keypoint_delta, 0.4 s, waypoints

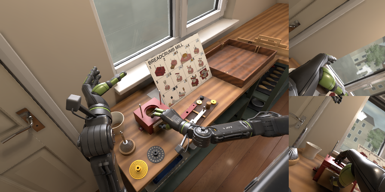R -19 610 455, -58 68 45, -43 -73 53, 48, tips 15 15 124, 24 78 125, 7 79 125, -10 41 65, -22 39 59. L -153 266 402, 45 -14 88, 88 -10 -47, 96, tips 15 12 123, 21 -106 124, 4 -106 125, -13 -107 122, -28 -104 102. Base. Camera 682, -9 69 72, 99 13 0

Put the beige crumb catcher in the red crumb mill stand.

R495499507498497502502504497t500500500i500499500m500500500r500500500l500500500 L500500499501500501501499501
